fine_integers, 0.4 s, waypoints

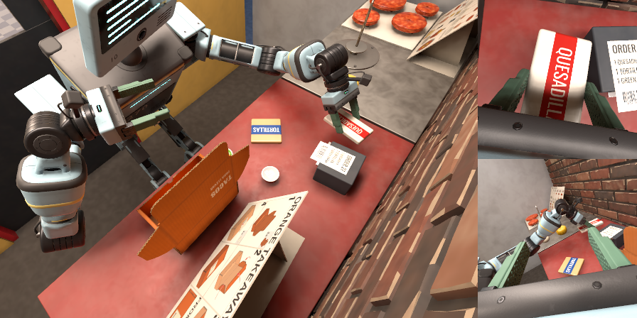R 444 -101 1168, 35 94 -7, 93 -35 -13, 80. L 736 344 900, 58 -10 -81, -17 -99 0, 74. Base. Camera 853 -271 1543, -39 38 -84, 75 66 -5
44435,-10063,116826,-15649,-9473,-13351,8000,73647,34431,89952,29233,-2429,9580,7430,0,0,0

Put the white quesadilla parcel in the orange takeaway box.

44444,-10106,116825,-15653,-9472,-13360,8000,61975,26447,95551,27644,-6925,9026,6432,-1,3,1
